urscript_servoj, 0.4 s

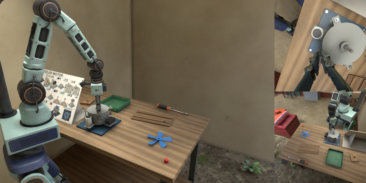R joints 2 14 8 134 -4 32 36, 361 27 130, 0 0 -100, 46 89 0, 9. Torso joints 393. Base. Camera -111 -1040 742, 52 76 -39, 82 -57 0
servoj([0.0431, 0.2441, 0.1380, 2.3452, -0.0673, 0.5561, 0.6209])
rq_move(238)
set_torso([0.393])
set_base([0.000, 0.000, 0.0000])

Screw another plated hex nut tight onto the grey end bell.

servoj([-0.0818, 0.2413, 0.0041, 2.3429, -0.0025, 0.5602, 1.4687])
rq_move(243)
